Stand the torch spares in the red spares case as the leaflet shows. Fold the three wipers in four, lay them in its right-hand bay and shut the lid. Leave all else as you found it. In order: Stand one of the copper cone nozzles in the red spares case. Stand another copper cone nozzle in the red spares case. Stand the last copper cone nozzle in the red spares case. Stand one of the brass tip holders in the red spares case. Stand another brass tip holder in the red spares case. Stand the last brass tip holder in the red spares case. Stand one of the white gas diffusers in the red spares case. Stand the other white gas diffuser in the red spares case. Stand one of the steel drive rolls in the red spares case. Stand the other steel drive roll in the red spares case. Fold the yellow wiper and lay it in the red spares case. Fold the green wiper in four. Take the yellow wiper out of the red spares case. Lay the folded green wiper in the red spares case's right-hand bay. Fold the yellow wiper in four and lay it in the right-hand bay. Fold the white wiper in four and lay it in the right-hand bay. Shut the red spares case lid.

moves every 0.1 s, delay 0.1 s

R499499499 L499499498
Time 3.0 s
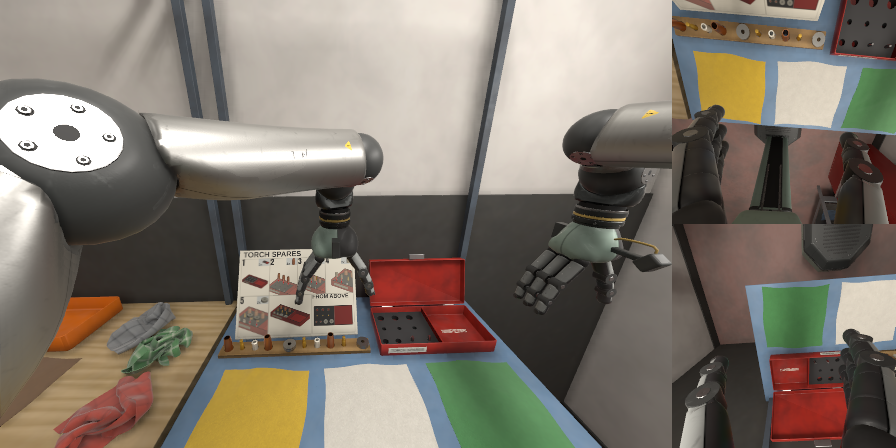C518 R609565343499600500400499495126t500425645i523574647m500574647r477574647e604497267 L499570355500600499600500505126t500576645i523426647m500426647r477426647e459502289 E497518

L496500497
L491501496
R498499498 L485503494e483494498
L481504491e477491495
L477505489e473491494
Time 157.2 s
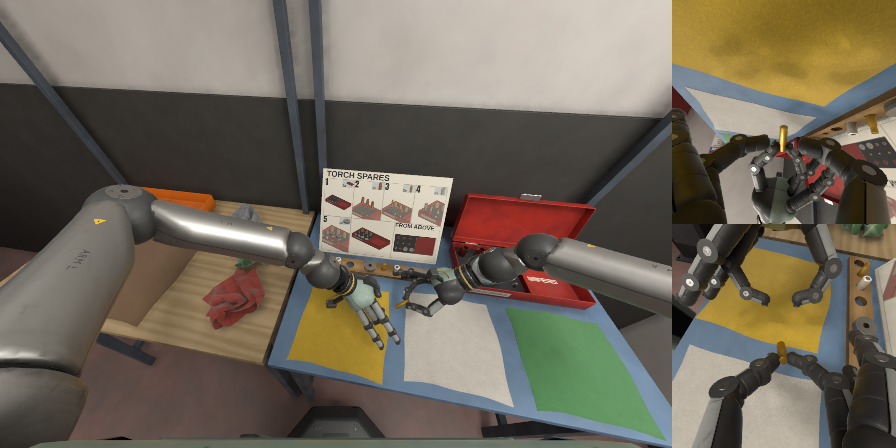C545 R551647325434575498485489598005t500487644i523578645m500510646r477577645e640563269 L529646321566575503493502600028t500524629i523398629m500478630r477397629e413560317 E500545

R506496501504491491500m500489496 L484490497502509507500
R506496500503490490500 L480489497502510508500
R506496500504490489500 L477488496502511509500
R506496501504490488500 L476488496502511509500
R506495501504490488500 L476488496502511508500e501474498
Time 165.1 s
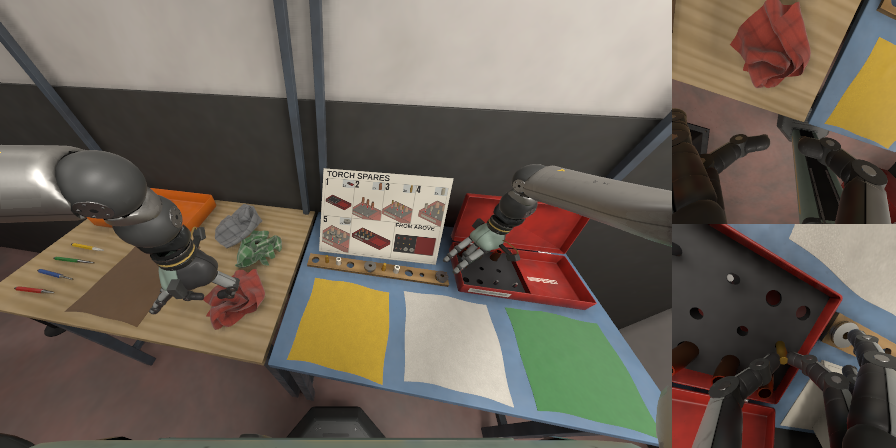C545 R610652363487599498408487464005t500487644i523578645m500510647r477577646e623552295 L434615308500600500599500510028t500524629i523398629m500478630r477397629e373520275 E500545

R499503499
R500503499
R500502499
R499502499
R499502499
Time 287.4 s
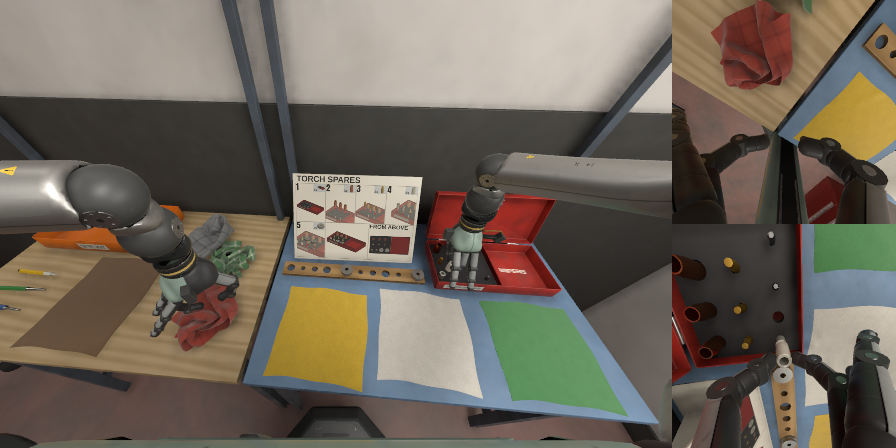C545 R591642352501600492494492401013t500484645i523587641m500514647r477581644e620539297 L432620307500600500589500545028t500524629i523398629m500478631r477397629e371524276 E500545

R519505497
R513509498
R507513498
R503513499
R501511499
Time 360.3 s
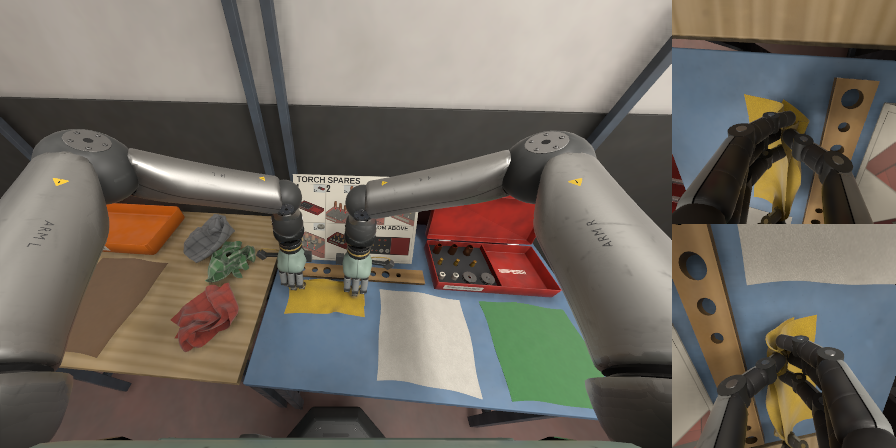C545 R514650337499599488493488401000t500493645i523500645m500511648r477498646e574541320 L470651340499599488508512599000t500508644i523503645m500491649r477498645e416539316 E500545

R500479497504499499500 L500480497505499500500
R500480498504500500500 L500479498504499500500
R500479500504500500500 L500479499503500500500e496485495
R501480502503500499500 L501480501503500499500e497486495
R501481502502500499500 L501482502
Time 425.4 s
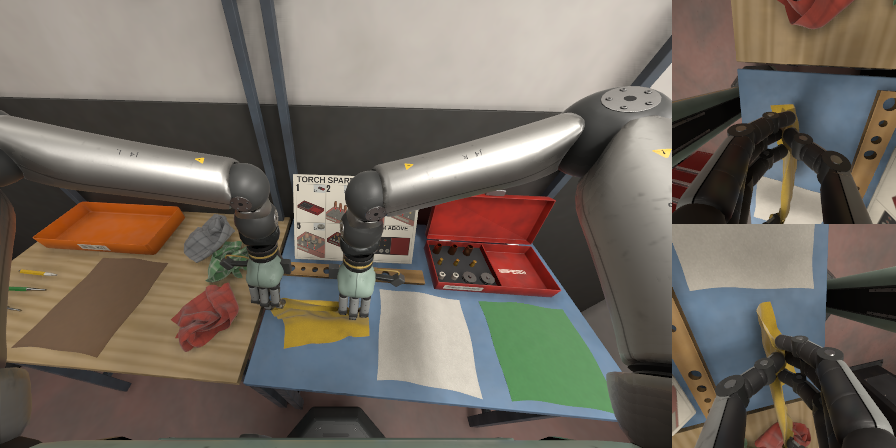C545 R510630311498598481490481402000t500492645i523500645m500509648r477498645e579530317 L462631316498598481510519598000t500508646i523503644m500491648r477499646e402528308 E500545

R502511511 L501511511501500500500
R502511511e496504502 L501511512501500500500
R501511512501500500500 L501511512502500500500
R501510512 L501511511
R502511512501500500500 L501510512
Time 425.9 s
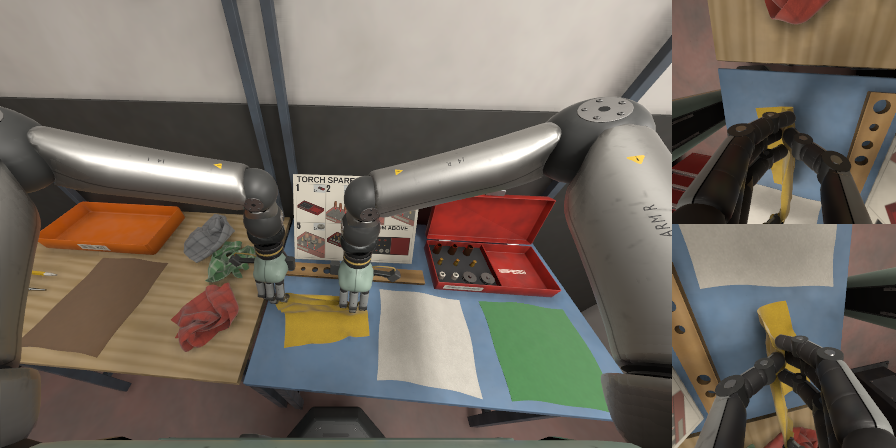C545 R511637318498598482491482402000t500492645i523500645m500509648r477498645e577533318 L463637323498598483510518598000t500508646i523503644m500491648r477499646e405532310 E500545

R502510512 L501510512501500500500
R502510512502500500500 L502510512
R502510512 L501510512501500500500
R501510513 L501510513
R501510513501500500500 L501510513501500500500e510504505
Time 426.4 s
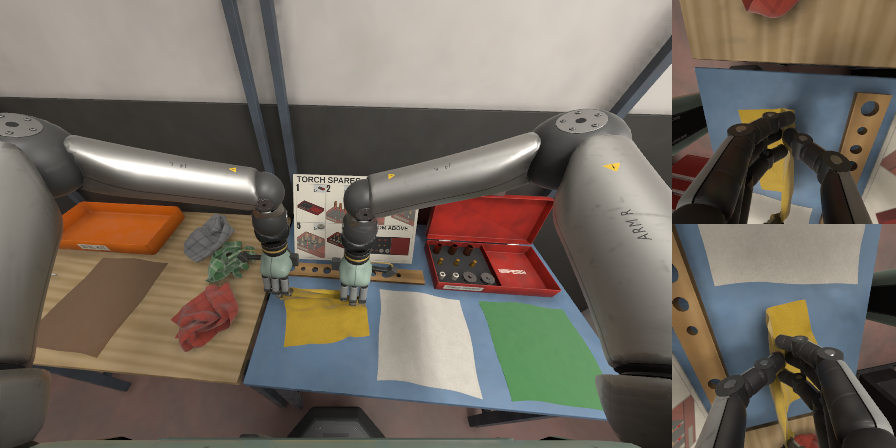C545 R511643326498599484491484402000t500492645i523500645m500509648r477498645e575537320 L463643330498599483510517598000t500508646i523503644m500491648r477499646e408536313 E500545

R502509512 L501509512502500500500
R502508511 L501508512
R501508510501500500500 L502507510
R501508509 L501507509501500500500
R502506508 L501506508
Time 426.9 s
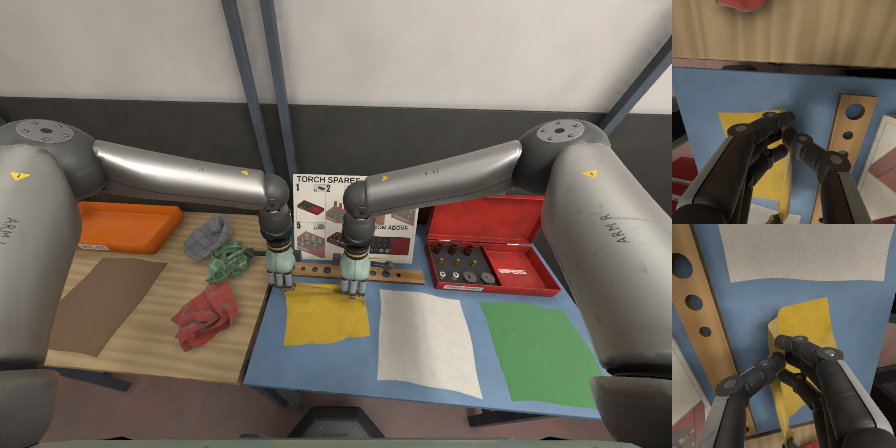C545 R511648333498599485491485402000t500492645i523500645m500509648r477498645e573540320 L464648337498599485510515598000t500508646i523503644m500491648r477499646e412538315 E500545

R501505507501500500500 L501505507
R501504506 L501504506501500500500
R501503505 L500504505
R501503503 L500503503
R500502502 L500502502
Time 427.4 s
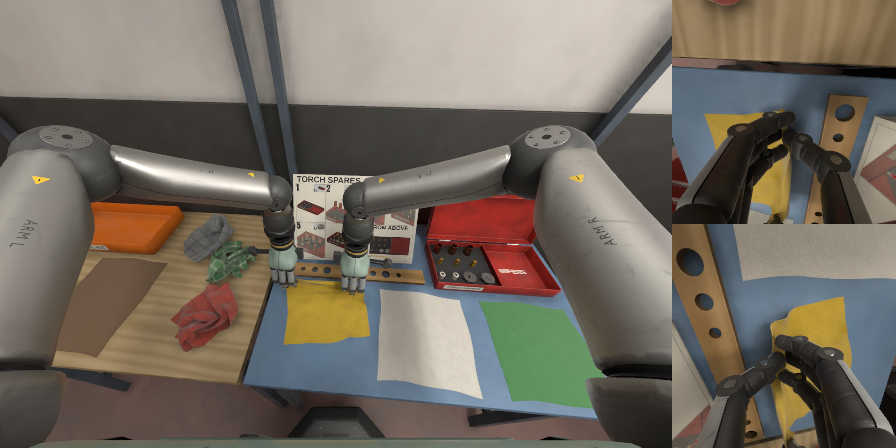C545 R512651337498599486491486401000t500492645i523500645m500509648r477498645e572542321 L464651341498599486510514598000t500508646i523503644m500491648r477499646e414540316 E500545

hold
hold
R501500499
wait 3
R500500499t500505498i500502501m500494498r500501500 L500500500t500493496i500497501m500507497r500499500
R501501500t500497499i500510502m500501499r500510501 L500502500t500502498i500489502m500500498r500491501
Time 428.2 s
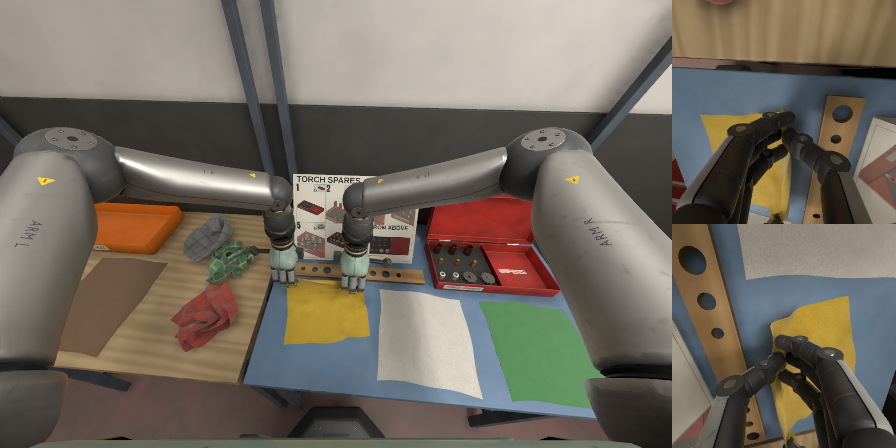C545 R512651338498599486491486401000t500492645i523500645m500509648r477498645e572542321 L464652342498599486510514599000t500508646i523503644m500491648r477499646e414541316 E500545

R501503500t500489500i500517502m500509499r500515501 L501504500t500511499i500483502m500491499r500483501
R501504501501501500500t500486500i500516501m500512499r500520501 L501504501t500514500i500479502m500488499r500483501
R500504502i500514501r500516501 L501503502t500514500i500484501m500488500r500487500
R500504502i500508500 L501502502501500499500t500508500m500493500
R501500501501499499500i500505500r500505500 L501497501502500499500
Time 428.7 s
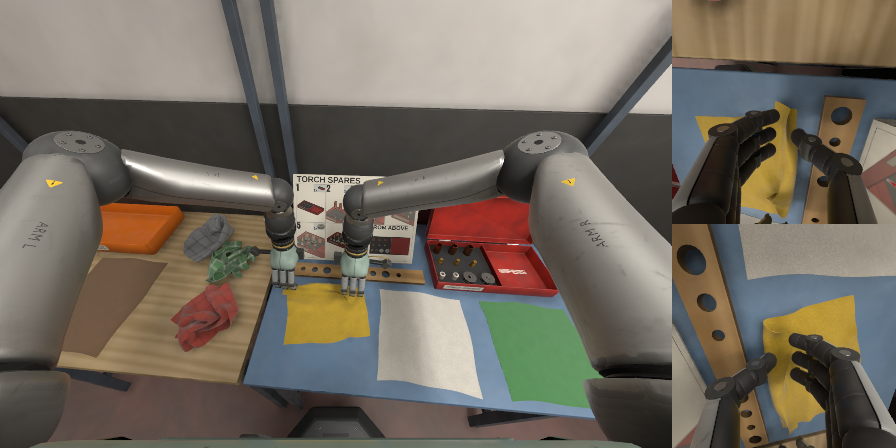C545 R512654339498599486490486401022t500480645i523518647m500519647r477518647e571544321 L464654343498599486510514599022t500520645i523482647m500480647r477482646e415542316 E500545

R501494499502499499500 L500491498502500500500r500498500
R500490497502499500500 L501487494502500500500
R501489496502499500500e502489498 L502488491502500500500
R502490494502499500500e502490498 L502492489502499500500
R501492491502498500500 L503495487502498500500
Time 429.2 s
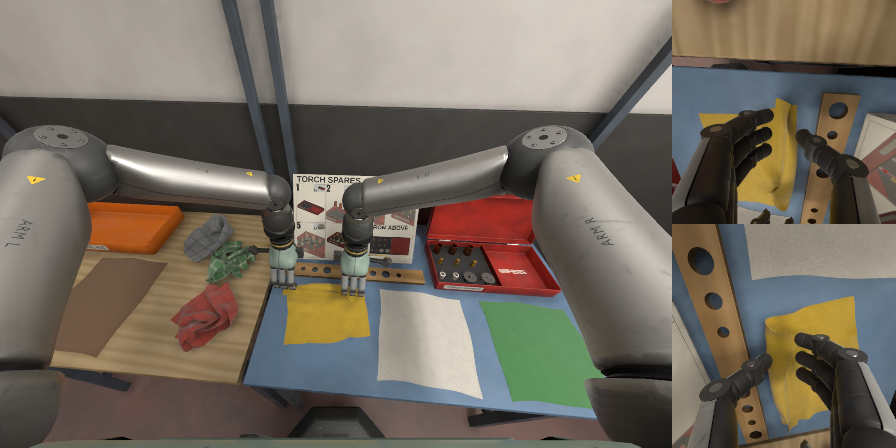C545 R512650338499599490491490401025t500478645i523521647m500521647r477521647e572539320 L464649341499599490510510599026t500522645i523479647m500479647r477479646e412539315 E500545

R501494489501498500500 L503497486
R502497488501497500500 L503499486501499500500
R503499488502497500500 L503499485501498500500
R503499488501497500500 L503499484501498500500
R502499488501497500500 L503499485501499500500
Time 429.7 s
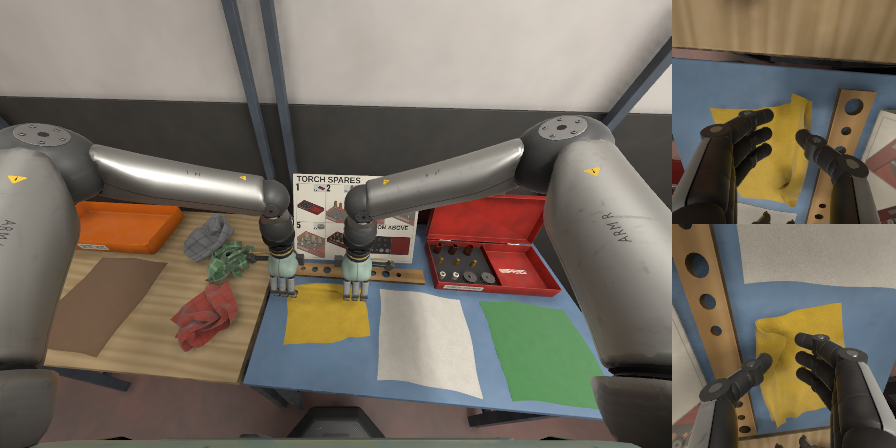C545 R513648333500600493496493400025t500477645i523521647m500521647r477521647e575538320 L466649334499600492506508600026t500522645i523479647m500479647r477479646e409539314 E500545

R502500487501498500500 L503499486501499500500e500498500
R502500488501498500500 L503499485501498500500
R503500488501497500500 L503499485
R503500487502497500500 L503500485501499499500
R502500488502498500500 L504500485502498499500
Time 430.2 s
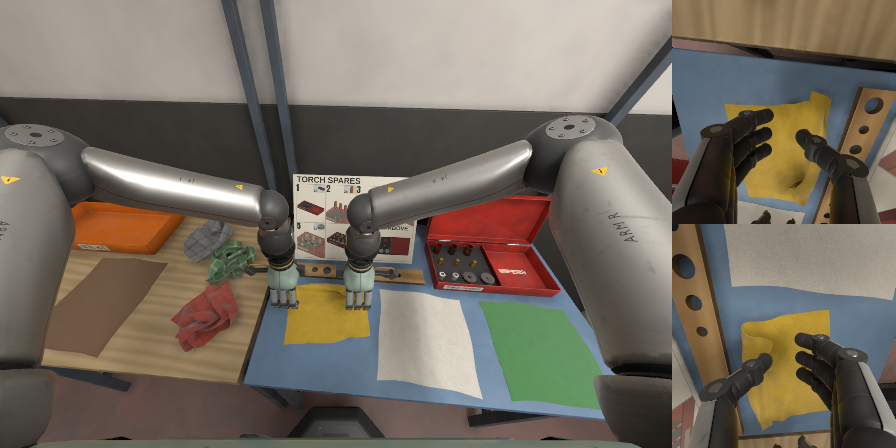C545 R514649327500600495502495400025t500477645i523521647m500521647r477521647e576537319 L467649326500600494504506600026t500522645i523479647m500479647r477479646e408539313 E500545

R502501488501497500500 L504500485
R502502487501497500500 L503501486501499500500
R502503488502497500500 L503503486501499500500
R502504489 L503505486501498500500
R502505489501498500500 L503506486501498500500
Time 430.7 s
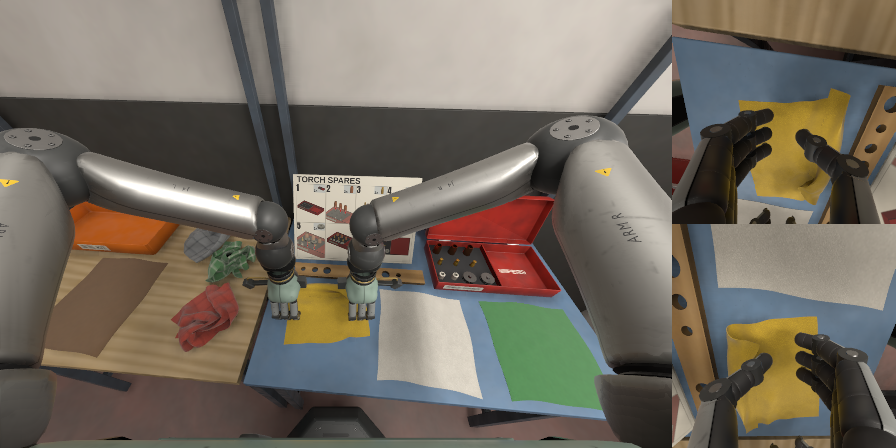C545 R515650321500600498507498400025t500477645i523521647m500521647r477521647e577538320 L469650319500600497501503600026t500522645i523479647m500479647r477479646e407540314 E500545

R502506490501498500500 L502507487501499500500
R501506491501498500500 L502507489501499500500
R501506492501498500500 L502507490501499500500
R501505493501498500500 L502506491
R501504493 L502505492501500500500
